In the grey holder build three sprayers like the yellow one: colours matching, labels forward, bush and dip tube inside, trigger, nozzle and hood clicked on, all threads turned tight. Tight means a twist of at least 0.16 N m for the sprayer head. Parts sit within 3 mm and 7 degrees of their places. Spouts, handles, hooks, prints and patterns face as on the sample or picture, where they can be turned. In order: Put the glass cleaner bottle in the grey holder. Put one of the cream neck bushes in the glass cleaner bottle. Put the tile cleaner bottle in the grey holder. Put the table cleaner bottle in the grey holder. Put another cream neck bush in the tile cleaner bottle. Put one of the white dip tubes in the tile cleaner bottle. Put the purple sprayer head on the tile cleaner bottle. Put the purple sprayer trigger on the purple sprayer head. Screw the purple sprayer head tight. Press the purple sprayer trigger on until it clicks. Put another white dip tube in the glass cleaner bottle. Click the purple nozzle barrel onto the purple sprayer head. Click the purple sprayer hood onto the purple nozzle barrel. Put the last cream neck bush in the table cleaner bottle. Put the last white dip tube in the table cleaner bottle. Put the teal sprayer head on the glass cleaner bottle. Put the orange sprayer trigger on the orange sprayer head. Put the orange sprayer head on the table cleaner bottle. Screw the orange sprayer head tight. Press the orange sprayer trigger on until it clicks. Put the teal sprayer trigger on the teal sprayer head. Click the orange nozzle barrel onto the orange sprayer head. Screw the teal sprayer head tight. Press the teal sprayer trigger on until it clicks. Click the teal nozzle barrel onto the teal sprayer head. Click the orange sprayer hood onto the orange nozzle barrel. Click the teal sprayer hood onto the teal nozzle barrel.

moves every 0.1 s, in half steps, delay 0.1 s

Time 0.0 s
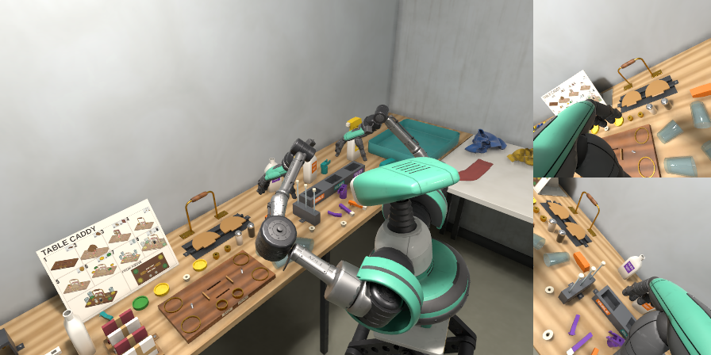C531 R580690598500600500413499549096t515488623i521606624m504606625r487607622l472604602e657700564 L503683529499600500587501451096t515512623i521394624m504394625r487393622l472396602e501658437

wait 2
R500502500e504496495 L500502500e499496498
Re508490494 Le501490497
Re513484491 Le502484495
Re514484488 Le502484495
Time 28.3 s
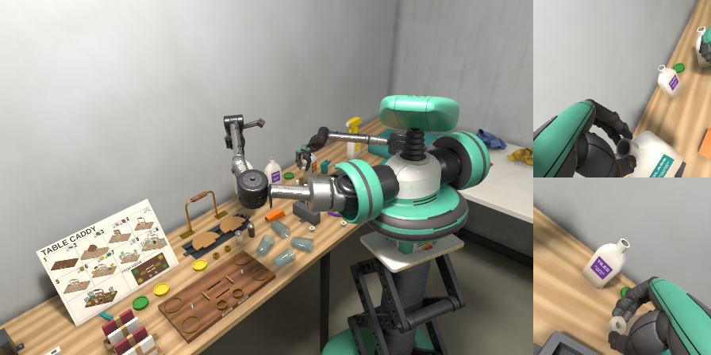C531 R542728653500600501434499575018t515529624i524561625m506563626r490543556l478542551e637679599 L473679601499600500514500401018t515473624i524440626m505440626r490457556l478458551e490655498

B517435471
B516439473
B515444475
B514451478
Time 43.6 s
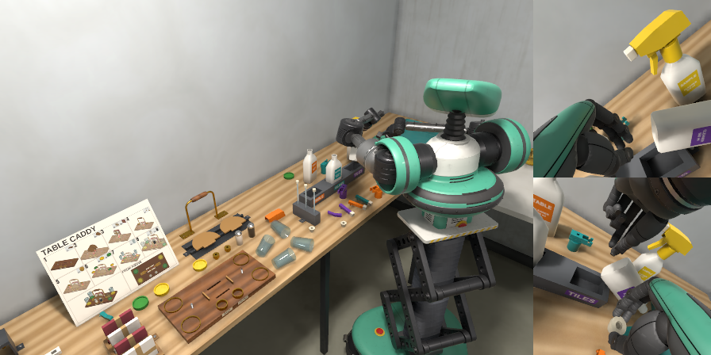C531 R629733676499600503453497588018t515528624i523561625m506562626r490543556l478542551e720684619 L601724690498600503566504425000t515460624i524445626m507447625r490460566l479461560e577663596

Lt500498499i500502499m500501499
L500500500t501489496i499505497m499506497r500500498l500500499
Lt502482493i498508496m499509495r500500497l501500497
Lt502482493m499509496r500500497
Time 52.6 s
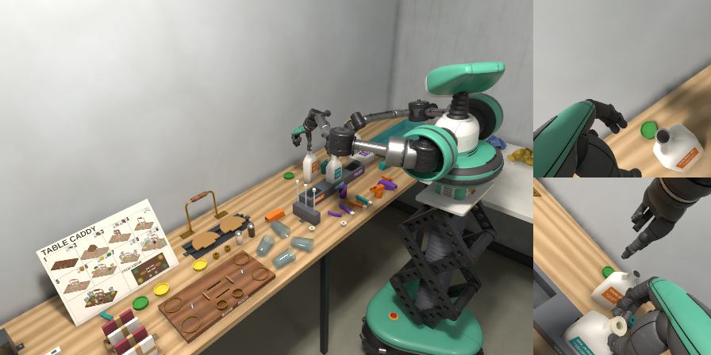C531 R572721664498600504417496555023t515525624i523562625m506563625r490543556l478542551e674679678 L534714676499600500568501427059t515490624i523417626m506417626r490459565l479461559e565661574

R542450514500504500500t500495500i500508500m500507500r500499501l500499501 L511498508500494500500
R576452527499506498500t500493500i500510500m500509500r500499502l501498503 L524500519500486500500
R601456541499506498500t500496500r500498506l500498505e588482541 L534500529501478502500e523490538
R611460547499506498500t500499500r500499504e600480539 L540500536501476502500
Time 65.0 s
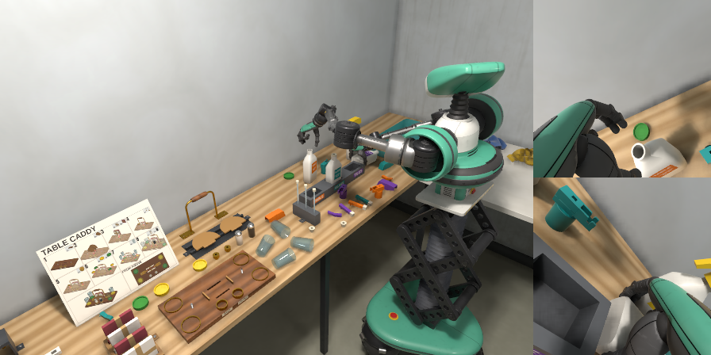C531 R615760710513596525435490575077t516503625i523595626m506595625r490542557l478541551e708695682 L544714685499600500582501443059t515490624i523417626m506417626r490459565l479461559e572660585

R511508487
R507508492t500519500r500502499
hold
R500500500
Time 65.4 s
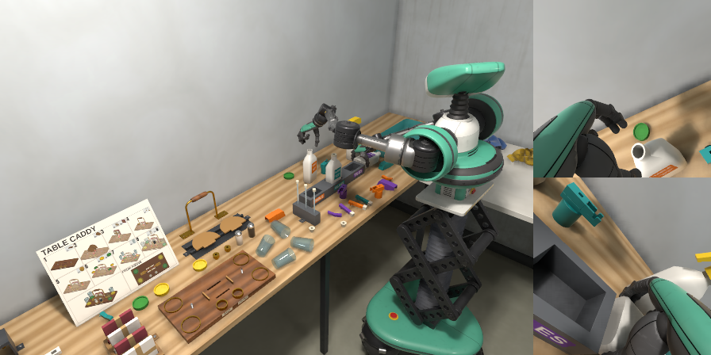C531 R616762709513596524435490575077t516503625i524595626m506595625r490543556l478541551e709696682 L544714685499600500582501443059t515490624i523417626m506417626r490459565l479461559e572660585

hold
Rt500517500i500493501m500491500
Rt500508500i500497500m500496500
Rt500499500i500501500m500501500
hold
Rt500498500i500502500m500502500
Rt500498500i500503500m500502500
Rt500496500i500504500m500504500
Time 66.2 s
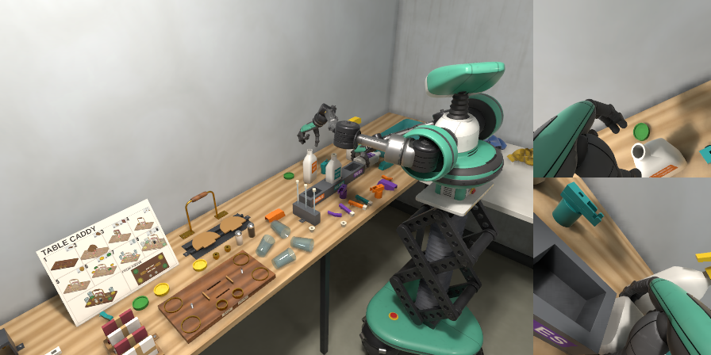C531 R616762709514596524435490575083t516500625i524598626m506597625r490543556l478541551e709696682 L544714685499600500582501443059t515490624i523417626m506417626r490459565l479461559e572660585

Rt500493500i500505500m500505500r500498504l500500503
Rt500494500i500503500l500499503
Rt500496500i499500500r500498507l501498506
Ri500499500r500499504l500499504
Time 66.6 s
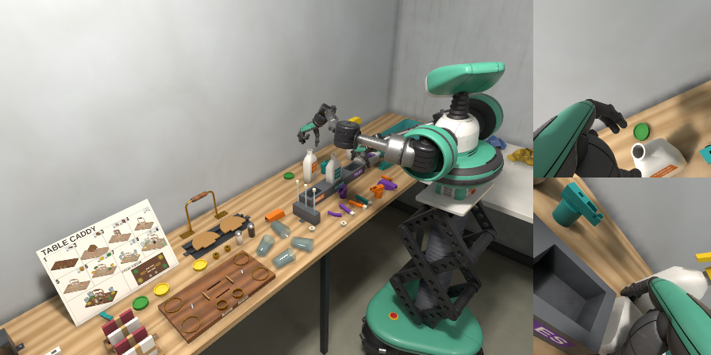C531 R616762709514596524435490575094t515492624i524602626m507602625r490541560l478540554e709696682 L544714685499600500582501443059t515490624i523417626m506417626r490459565l479461559e572660585

Rr500500504l500500503
Rr500500502l500500502
Rr500500502
Rr500500502
R506498506494500506500l501500501
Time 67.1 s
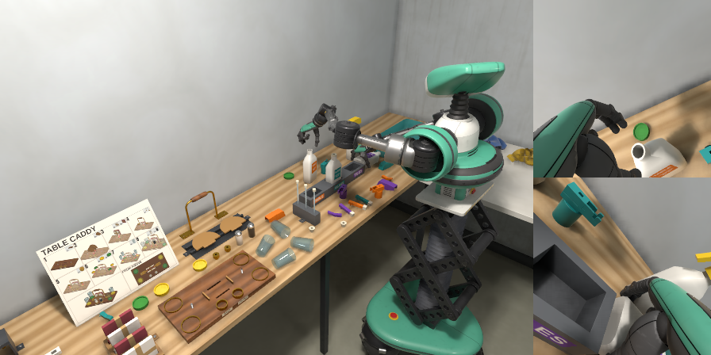C531 R616762709513596524435490575094t515492624i524601625m507602625r490541565l478540558e709696682 L544714685499600500582501443059t515490624i523417626m506417626r490459565l479461559e572660585

R514498513484500513500r500499501
R526496523476500522500r500499501
R536496528468500529500l500499501
R539496531463500533500
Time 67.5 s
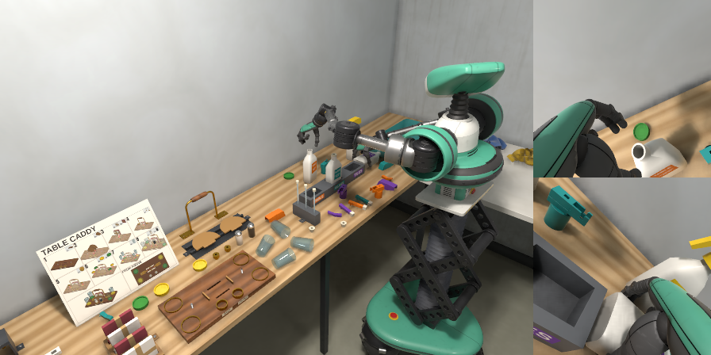C531 R622762713497600505436494577094t515492624i524601625m506602625r490540566l479539559e719693683 L544714685499600500582501443059t515490624i523417626m506417626r490459565l479461559e572660585

R537500530463500533500
R534502529465498532500e549474499
R531506529467498531500
R527506524473500526500
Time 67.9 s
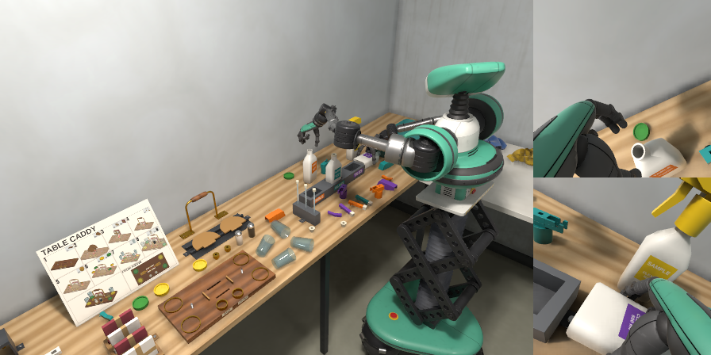C531 R627762718477596483436498577094t515492624i524601625m506602625r490540566l479539560e730689682 L544714685499600501582501443059t515490624i523417626m506417626r490459565l479461559e572660585

R521506518479502520500
R515504510486502512500
R509508504493500504500
hold
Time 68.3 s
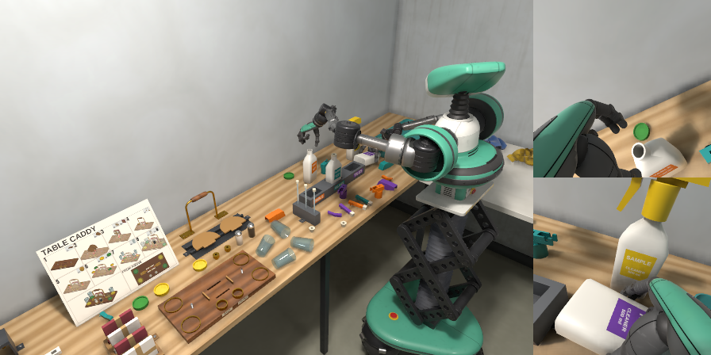C531 R629762721467591474436499577094t515492624i524601625m506602625r490540566l479539560e733687682 L544714685499600501582501443059t515490624i523417626m506417626r490459565l479461559e572660585

hold
Rr500501500
hold
R503508496500500496500
R507508501505500488500
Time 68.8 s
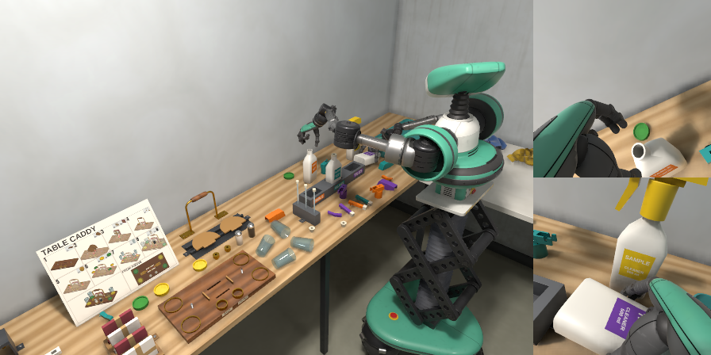C531 R629762721467591475436499577094t515492624i524601625m506602625r490540566l479539560e733687682 L544714685499600501582501443059t515490624i523417626m506417626r490459565l479461559e572660585

R511508503508500485500
R509510504508500485500
R506508503
R501502502502500495500
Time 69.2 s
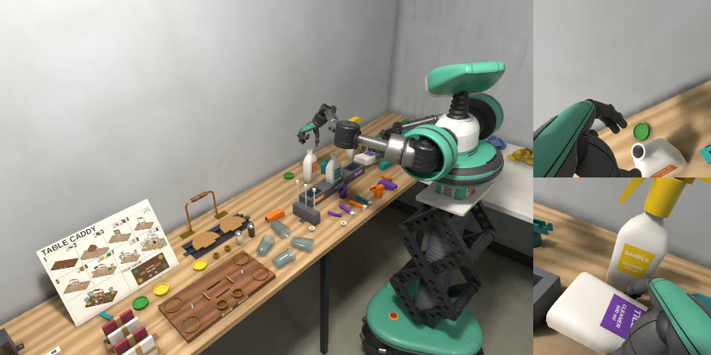C531 R632763722476595480436501577094t515492624i524601625m506602625r490541566l479539560e732687682 L544714685499600500582501443059t515490624i523417626m506417626r490459565l479461559e572660585

hold
hold
Ri500499500m500499500
Rt500504500i500495500m500495500
hold
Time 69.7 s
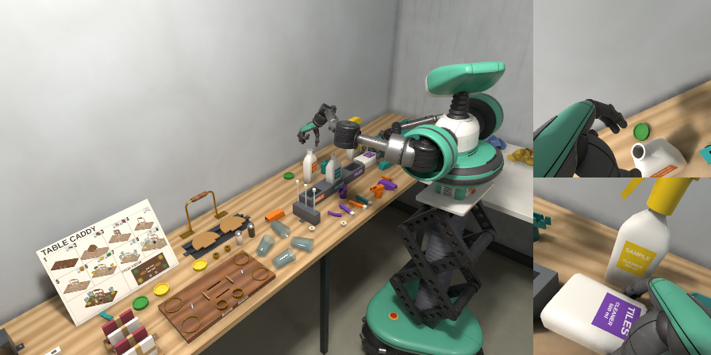C531 R632763722478595480437501577094t515492624i524601626m506602625r490541566l479539560e732687682 L544714685499600500582501443059t515490624i523417626m506417626r490459565l479461559e572660585

Rt499504500i500496500m500495500
Rt499504500i500496500m500495500
Rt500504500i500496500m500495500
Rt500504500i500496500m500495500
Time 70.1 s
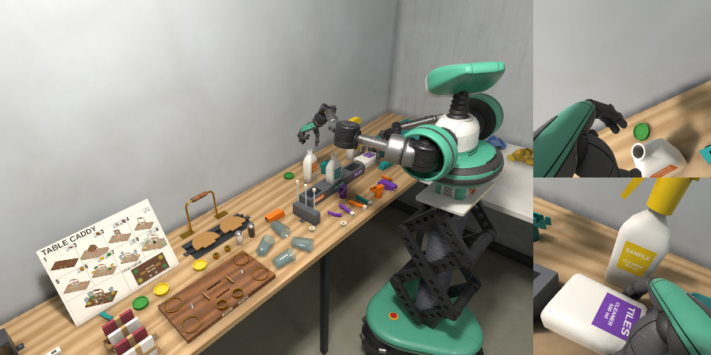C531 R632763722478595480436501577081t515499625i524594626m506594625r490541566l479539560e732687682 L544714685499600500582501443059t515490624i523417626m506417626r490459565l479461559e572660585

Rt500499500i500501500m500499500
Rt500509501i500497500m500496500r500500499l500501499
Rt501518501i499492501m500492500r500500497l501500497
Rt501524500i499489500m500489499
Rt501522500i499490501r500500497l501501497
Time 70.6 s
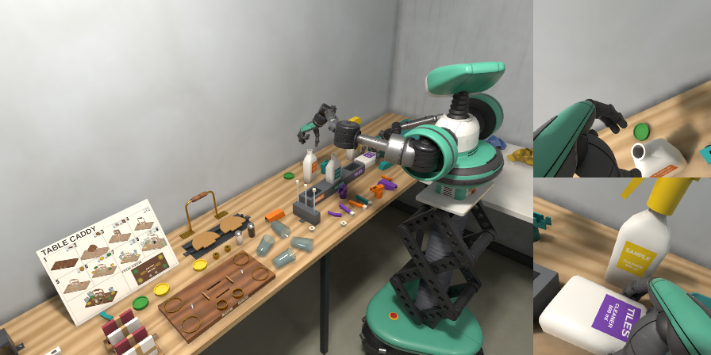C531 R632763722478595480436501577077t515500625i524593626m506593625r490541564l479539558e732687682 L544714685499600500582501443059t515490624i523417626m506417626r490459565l479461559e572660585

Rt500522500i499489501m500488499r500500497l501500497
hold
Rr500500497l500500498
Ri500489500r500500497l500500498
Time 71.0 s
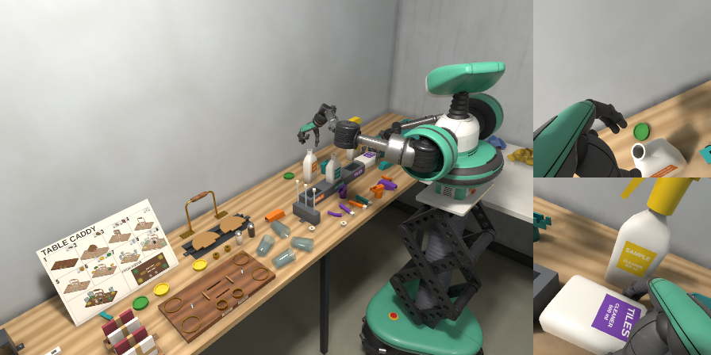C531 R632763722478595480436501577077t515501625i523592626m506593625r490540561l479539555e732687682 L544714685499600500582501443059t515490624i523417626m506417626r490459565l479461559e572660585

hold
Rr500501497l500501498
hold
hold
R495494496
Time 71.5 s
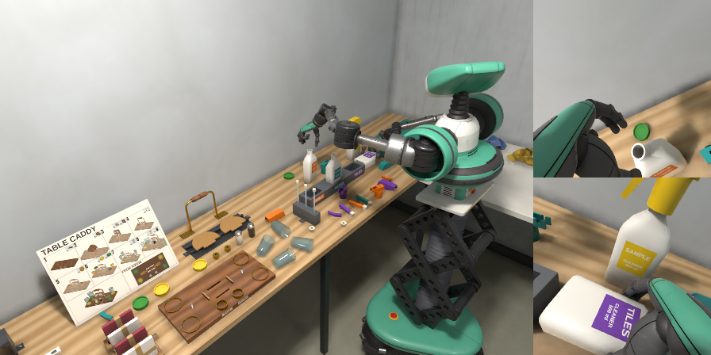C531 R632763722478595480436501577077t515501625i524592625m507593625r490541557l479540552e732687682 L544714685499600500582501443059t515490624i523417626m506417626r490459565l479461559e572660585

R494486492r499501499l500501499
R490476490502500499500
R492468489504500495500
R495458487509498491500
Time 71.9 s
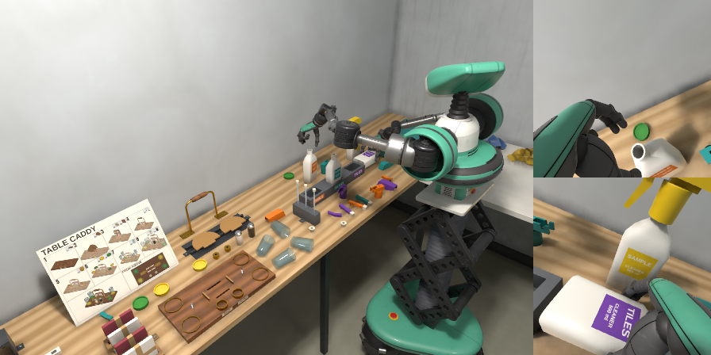C531 R630759721479596482437501577077t515501625i524592625m507593625r490542556l478541551e732686683 L544714685499600500582501443059t515490624i523417626m506417626r490459565l479461559e572660585

R500450487513498486500
R501444488515500485500
R502446490514502483500
R500452491512500484500
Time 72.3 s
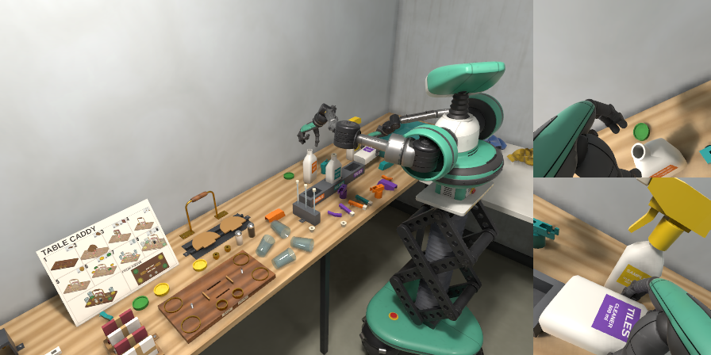C531 R631748719489599491437500577077t515501625i524592625m507593625r490542556l478541551e733683684 L544714685499600500582501443059t515490624i523417626m506417626r490459565l479461559e572660585

R499462494511500487500e495484507
R500478496
hold
hold
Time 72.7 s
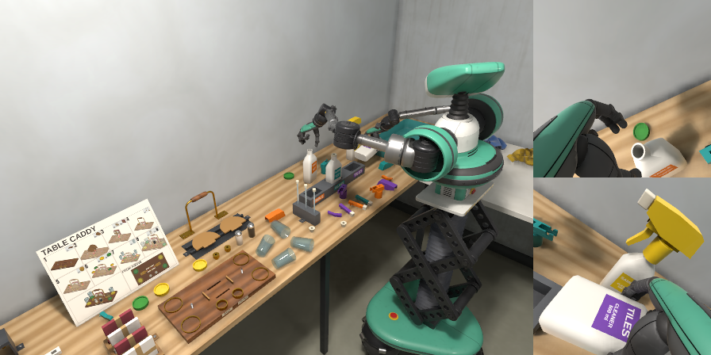C531 R631744718495600497437499578077t515501625i524592625m507593625r490542556l478541551e732681684 L544714685499600500582501443059t515490624i523417626m506417626r490459565l479461559e572660585

R500498500
R499498498500498500500
R495494496503494496500
R492488493507488492500
R486478487512482489500
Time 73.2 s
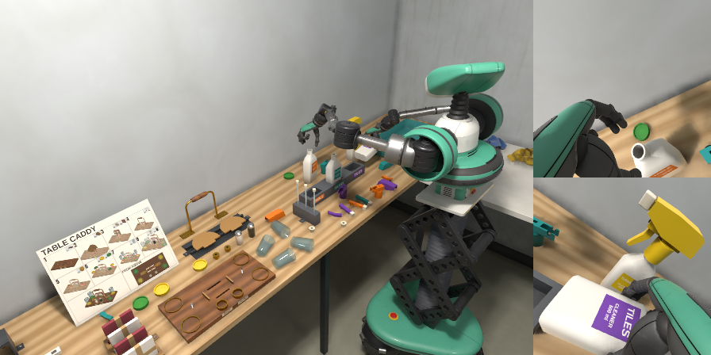C531 R631743717497600498435500576077t515501625i524592625m507593625r490542556l478541551e731681685 L544714685499600500582501443059t515490624i523417626m506417626r490459565l479461559e572660585

R483474482516476487500
R481470481519472485500
R480468479521472484500
R481468478521472484500
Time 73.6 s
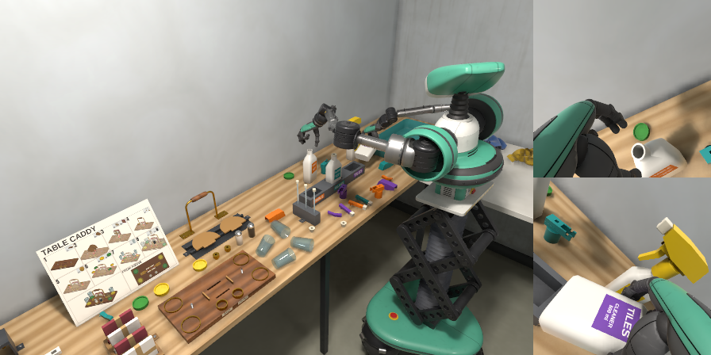C531 R627737714506599510422498563077t515501625i524592625m507593625r490542556l478541551e728680686 L544714685499600500582501443059t515490624i523417626m506417626r490459565l479461559e572660585

R481468478522470486500
R481470478521470489500t502522500m499489499r500501499
R481472478522472490500
R481474478524472489500
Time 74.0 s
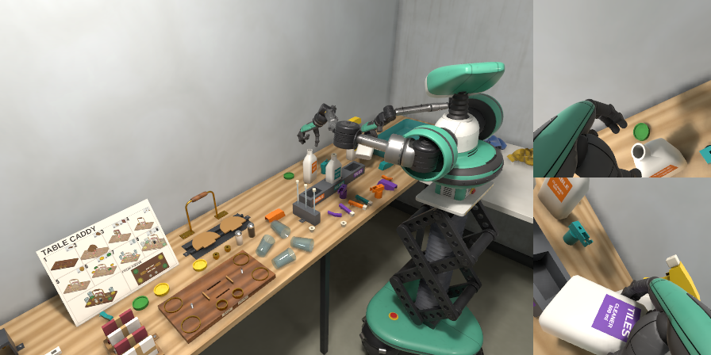C531 R624731711512595528411498545077t515501625i524592625m506593625r490543556l478541551e725678687 L544714685499600500582501443059t515490624i523417626m506417626r490459565l479461559e572660585

R481476478525470491500
R483480477524470494500
R483484477524470494500e496490502
R483486477525470496500
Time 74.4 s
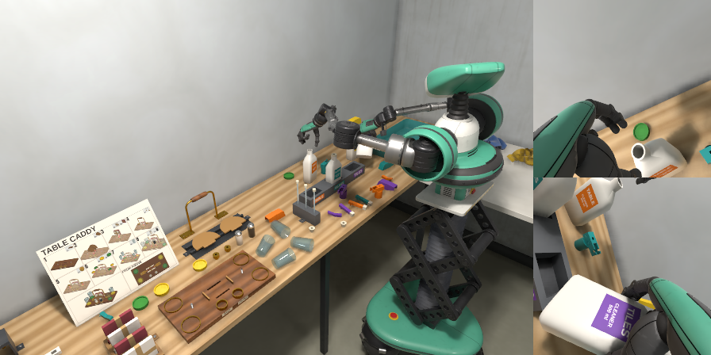C531 R619726706508587549402497521077t516501625i524592625m506593625r490543556l478541551e723677687 L544714685499600500582501443059t515490624i523417626m506417626r490459565l479461559e572660585

R483488477526470497500
R485494476527472499500t500522500
R484496479525470500500
R484498479525470500500
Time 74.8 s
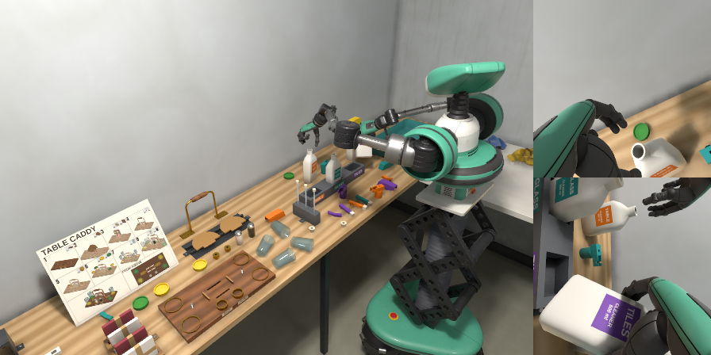C531 R616724703499577564400496502077t516501625i524592625m506593625r490543556l478541551e724677687 L544715685499600500582501443059t515490624i523417626m506417626r490459565l479461559e572660585

R486500478524470503500
R486502478525470505500
R484502479526470506500
R484506479524470507500
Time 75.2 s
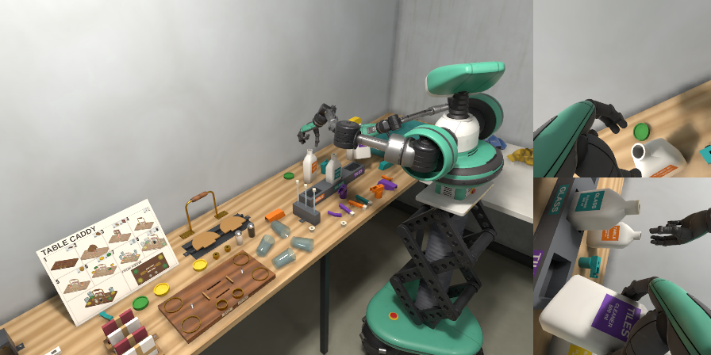C531 R612723699482563575402496479077t516501625i524592625m506593625r490543556l478541551e726679687 L544714685499600500582501443059t515490624i523417626m506417626r490459565l479461559e572660585

R485508481523470508500t499522500
R485512481524470510500
R485514481525470512500
R485516481523472513500
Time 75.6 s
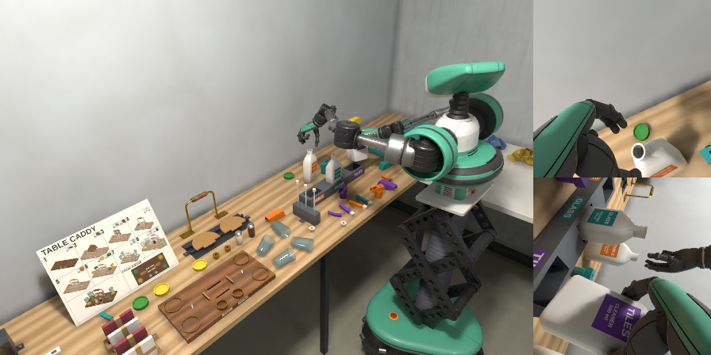C531 R607725694459546579411496455077t515501625i524592625m506593625r490543556l478541551e728682685 L544714685499600500582501443059t515490624i523417626m506417626r490459565l479461559e572660585

R486518483521472514500
R486518483521472514500e509524491
R487516484518474513500
R489512488513480511500
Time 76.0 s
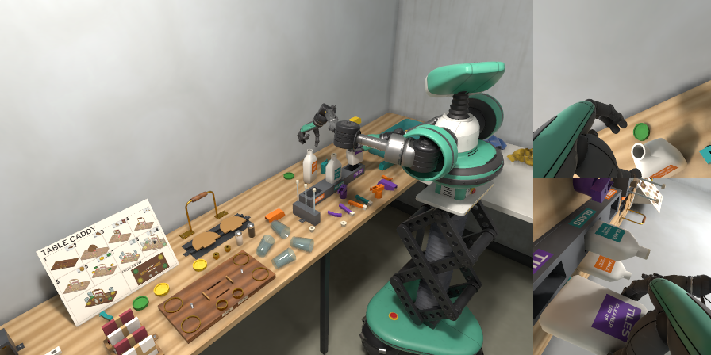C531 R604728691442531575420496440077t515501625i524592625m506593625r490543556l478541551e730687683 L544715685499600500582501443059t515490624i523417626m506417626r490459565l479461559e572660585

R494508492508486507500
hold
R499500498503498501500
hold
